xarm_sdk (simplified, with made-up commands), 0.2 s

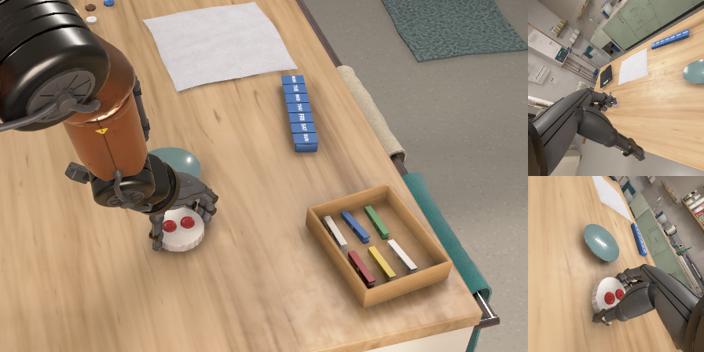R 577 -269 780, 0 1 -100, 99 -14 0, 62, tips 13 3 106, 18 77 106, 3 79 105, -10 77 102. L 595 15 1010, 0 0 -100, -100 0 0, 81, tips 13 10 103, 18 -89 104, 3 -89 105, -11 -90 102. Camera -95 -711 1629, 66 31 -69, 47 -88 5
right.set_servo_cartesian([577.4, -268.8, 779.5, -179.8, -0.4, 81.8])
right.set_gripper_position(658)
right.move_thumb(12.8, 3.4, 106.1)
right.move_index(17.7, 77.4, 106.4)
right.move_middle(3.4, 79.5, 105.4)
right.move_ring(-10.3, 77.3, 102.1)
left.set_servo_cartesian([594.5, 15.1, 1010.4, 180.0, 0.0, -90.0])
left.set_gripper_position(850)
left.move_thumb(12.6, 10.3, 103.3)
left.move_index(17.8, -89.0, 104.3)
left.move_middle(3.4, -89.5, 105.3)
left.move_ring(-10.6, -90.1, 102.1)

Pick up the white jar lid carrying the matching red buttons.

right.set_servo_cartesian([579.0, -268.6, 793.0, -179.8, -0.4, 81.9])
right.set_gripper_position(500)
right.move_thumb(12.8, 11.5, 106.1)
right.move_index(16.8, 69.7, 106.4)
right.move_middle(3.4, 77.5, 105.4)
right.move_ring(-10.3, 75.3, 102.1)
left.set_servo_cartesian([594.4, 14.9, 1010.5, 180.0, 0.0, -90.0])
